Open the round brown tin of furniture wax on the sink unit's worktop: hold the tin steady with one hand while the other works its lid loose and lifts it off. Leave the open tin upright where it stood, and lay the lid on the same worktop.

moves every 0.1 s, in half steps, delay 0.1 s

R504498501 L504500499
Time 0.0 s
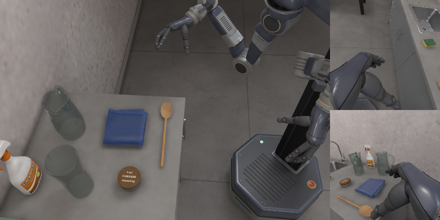C554 R496712470480562424406465496096t515488623i521606624m504606625r487607622l472604602e573748482 L578704362435574515490472595096t515512623i521394624m504394625r487393622l472396602e615710438

hold
L502498500i501500500r500511501l500502501
R502498498 L502498500i502500500m501500500r500542494l502524507
Li502500500m502500500r502563467l506554496
Lm502500500r503549448l507560468
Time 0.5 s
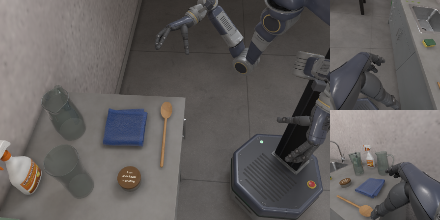C554 R496712470480562424406465496096t515488623i521606624m504606625r487607622l472604602e573748482 L577704362435574515490472595096t515512623i523394624m505394625r488439612l474425609e615710438

Ll505537455
Ll501510466
Ll500500486
Lr500500498l500498495
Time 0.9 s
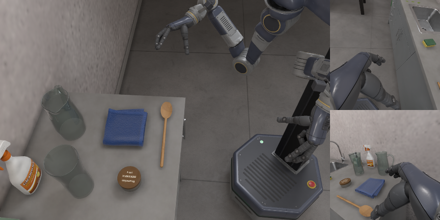C554 R496712470480562424406465496096t515488623i521606624m504606625r487607622l472604602e573748482 L577704362435574515490472595096t515512623i523394624m506394625r490460570l478462563e615710438

Rm500498500 Lr500499496l500499497
Ri498500500m500481499r500489501l500498501
Ri496500500m500456485r500458494l502476507 Lr500500498
Ri495500500m502446462r502437467l506446496 Lr500500499
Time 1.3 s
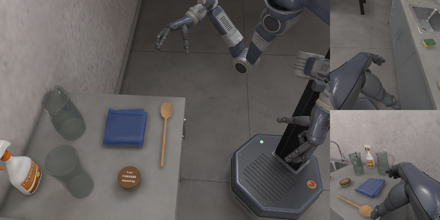C554 R496712470480562424406465496091t515488623i519605624m504582622r487588622l472597606e573748482 L577704362435574515490472595096t515512623i523394624m506394625r490460567l478461560e615710438

Rm502460457r503451448l507440468
Ri498500500m502484470l505463455
Rl501490466
Rm500499494l500500486
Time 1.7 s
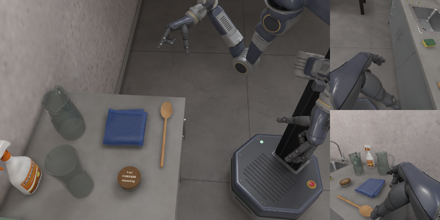C554 R496712470480562424406465496072t515488623i515605624m506544579r490540571l479538566e573748482 L577704362435574515490472595096t515512623i523394624m506394625r490460566l478461560e615710438

Rt500501500i500499500m500500496r500501495l500501494 Lt500499500i500502501m500501500
R493492474502500498500t500502501m500500497 L478498498498504502500t500496501i500504501m500502500l501500499
R478482437507500495500t500522504i500479504m500500497r500500496l501501497 L440494494495508505500t500488503i500507502m500506501r500500498l501500498
R468476412510502492500t500503501i500497501m500500499r500500499l500500499 L414492491493512507500t500499500i501500500m500501500r500501500l501500500
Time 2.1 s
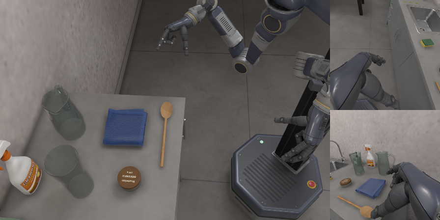C554 R493711463482564425406467495062t515494625i515599625m506544574r490540566l479539560e571747483 L571703362434574516494473596095t515507624i523399626m506396626r490460566l479461559e614710437

R464474403510502492500 L404492489492514509500l500500501
R464474403510500492500m500500501 L404492489492514509500i500497499r500500501l500500501
R466474406512502492500 L408490492490512508500t500502500e479494484
R468472406512502492500 L407488494490512508500
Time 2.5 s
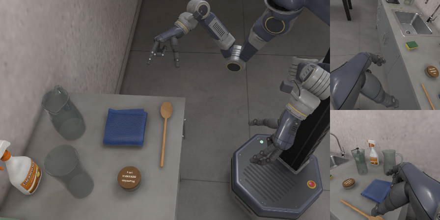C554 R484706442486571431404474493065t515492624i515601625m506544574r490540566l478539559e558742484 L549702360432571518505480598096t515510623i524397625m506396625r490460566l479461560e609709433

R468472406510502492500 L405488494492514511500
R466474404510502492500e423454487 L406490492492514511500
R466474404510500492500e424448481 L406490490492514509500
R466474406510500492500e427444467 L404490491492514509500
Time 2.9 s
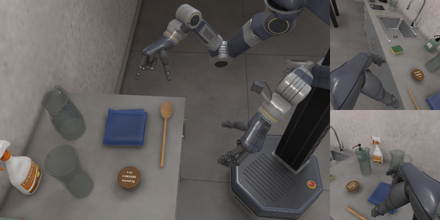C554 R476700421491577437402482492065t515492624i515601625m506544574r490540566l478539559e541732481 L527700358430568522517486598096t515510624i523396625m506396625r490460566l479461560e602708427

R466474406510502492500e431440458 L406488492490512510500
R466474404510502492500 L406488492490512510500
R466474406509502494500 L406488492492514509500
R466474406509502494500 L406488492492514509500
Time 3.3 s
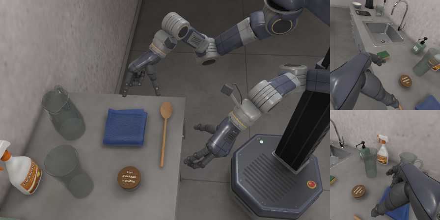C554 R468695399496583444401489492065t515492624i515601625m506544574r490540566l478539559e526717469 L505698357429566525528494596096t515510624i523396625m506396625r490460566l479461560e595704419

R466474406510502492500 L406488492490514508500e468474457
R466474404510500492500 L406488492490514510500e468472453
R466474406510500492500 L406488492492512511500e468470445
R467474408510502492500 L408488492492512509500e467462439
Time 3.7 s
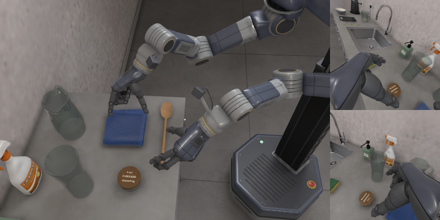C554 R460691381501587450400496491065t515492624i515601625m506544574r490540566l478539559e520704457 L485696355428564528537501593096t515510624i523396625m506396625r490460566l479461560e589700411

R467476408509502494500 L412488491490512508500
R471480419507500495500 L422488493493510507500
R478482435 L436490494
R485488460 L460490496
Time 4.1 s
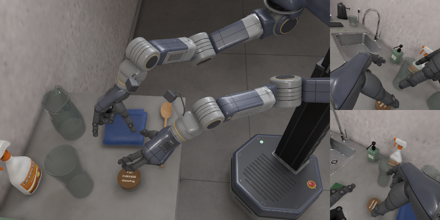C554 R453685360506590456400502492065t515492624i515601625m506544574r490540566l478539559e520681436 L464694353428562531544507590096t515510624i523396625m506396625r490460566l479461560e582689394

R496496487 L486494499
L502496502
R503500505500500500500 L506496503500500502500
hold
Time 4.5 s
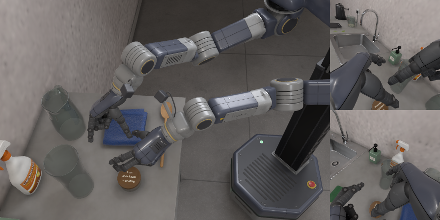C554 R451685358505589456400502492065t515492624i515601625m506544574r490540566l478539559e521679435 L462694354427562530544508590096t515510624i523396625m506396625r490460566l479461560e581687391

hold
hold
hold
R508498502 L509496498
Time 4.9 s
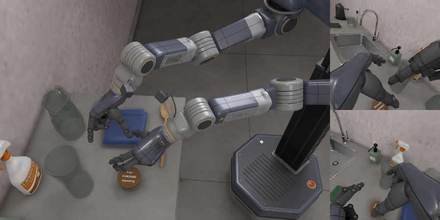C554 R452685358505589456400502492065t515492624i515601625m506544574r490540566l478539559e521679435 L462694353427561531544507590096t515510624i523396625m506396625r490460566l479461560e581687391

L511496498
R506498499
hold
hold
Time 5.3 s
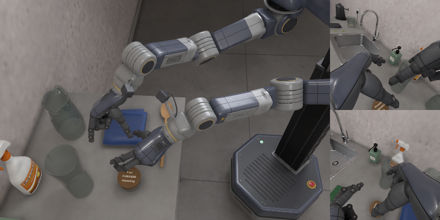C554 R452685358505589456400502492065t515492624i515601625m506544574r490540566l478539559e521679435 L462694353427561530544508590096t515510624i523396625m506396625r490460566l479461560e581687392

hold
R504500501 L504500499
R506506501e500504500 L504508501e499506494
R506518501e500514500 L506518501e499518496
R504526501e501524496 L506526501e499528494
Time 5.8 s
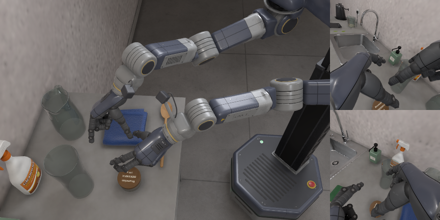C554 R452686358505589456400502492065t515492624i515601625m506544574r490540566l478539559e521680435 L462695353427561530544508590096t515510624i523396625m506396625r490460566l479461560e581688392

R504534501e503532496 L504534499e500534492
R504544499e500542498 L504544499e499540494
R504550501e500546498 L504548499e499544494
R504546501e501544496 L504544499e499544494
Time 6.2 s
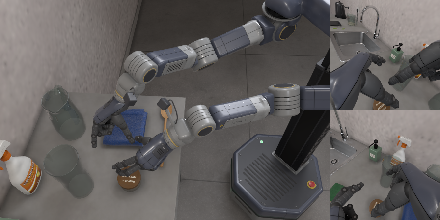C554 R452696358505589456400502492065t515492624i515601625m506544574r490540566l478539559e521691435 L462705353427561530544507590096t515510624i523396625m506396625r490460566l479461560e581699392

R504542501e501540496 L504542499e499542494
R506542501e501540496 L506542501e499542494
R506538501e501538496 L506538501e499538494
R504538501e501536496 L504538501e499538494
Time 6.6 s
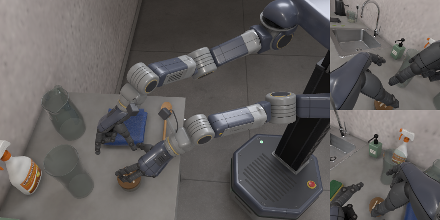C554 R452705358505589456400502492065t515492624i515601625m506544574r490540566l478539559e521698435 L462714353427561530544508590096t515510624i523396625m506396625r490460566l479461560e582707392

R504540499e501536496 L504540499e499540494
R504540499e501538496 L504542499e499542494
R504540501e503540494 L504540499e499540494
R504540501e503540494 L504540499e499540494
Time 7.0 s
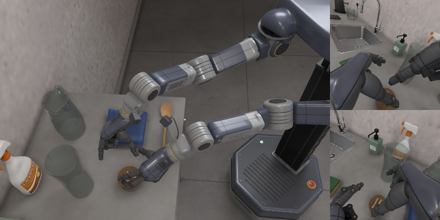C554 R452716358505589456400502492065t515492624i515601625m506544574r490540566l478539559e521710435 L462724353427561530544508590096t515510624i523396625m506396625r490460566l479461560e581718392

R504540501e501540496 L504540501e499542494
R504542501e500542498 L506542501e499544494
R504542501e500540498 L506542499e499542494
R504538501e501538496 L504538499e499538494
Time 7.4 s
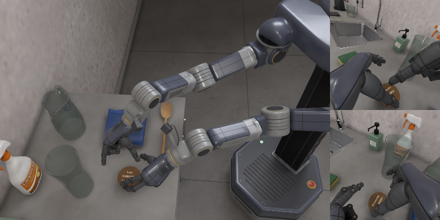C554 R452725358505589456400502492065t515492624i515601625m506544574r490540566l478539559e521720435 L463734353427561530544508590096t515510624i523396625m506396625r490460566l479461560e582728392

R504538501e501538496 L504538501e499538494
R504538499e501538496 L504538501e499538494
R504538499e501538496 L504538501e499538494
R504538501e501538496 L504538499e499538494
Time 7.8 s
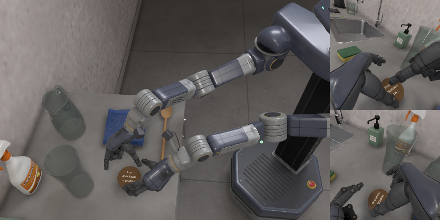C554 R452735358505589456400502492065t515492624i515601625m506544574r490540566l478539559e521729435 L463743353427561530544508590096t515510624i523396625m506396625r490460566l479461560e581737392

R504538501e501536496 L504536499e499538494
R504532501e501532496 L504532499e499536494
R504522501e501524494 L504522501e499528494
R504512499 L504512501
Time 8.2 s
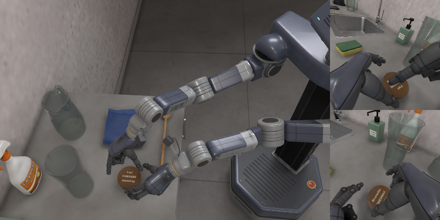C554 R452743358506589456400502492065t515492624i515601625m506544574r490540566l478539559e521736435 L463751353427561531544507590096t515510624i523396625m506396625r490460566l479461560e581745392

hold
hold
hold
hold
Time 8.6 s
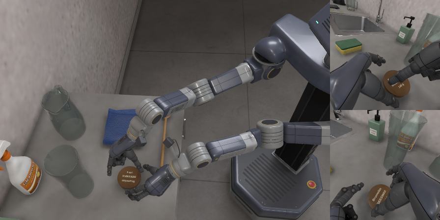C554 R452744358505589456400502492065t515492624i515601625m506544574r490540566l478539559e521737435 L463752353427561530544508590096t515510624i523396625m506396625r490460566l479461560e581746392

R504502501t500501500 L502502500m500501500
R500508500500502500500 L490518508500502500500t500502499i500498499m500498500
R496514499 L478534516
R496516497500502500500 L478536516500502502500
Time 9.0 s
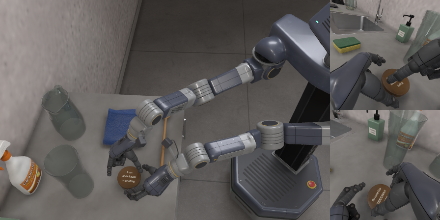C554 R451745358505589456400502493064t515493624i515601625m506544574r490540566l478539559e521738435 L460756355428562531545508589096t515511623i524395624m506395625r490460566l479461560e581746389

R498516498 L481530513t500492501i500507501m500504500
R502514500500502502500 L487524512t500483501i500517501m500512500
R504514503 L493518507500500500500t500484501m500512500
R504514503 L499510504t500489500i500507500m500512500
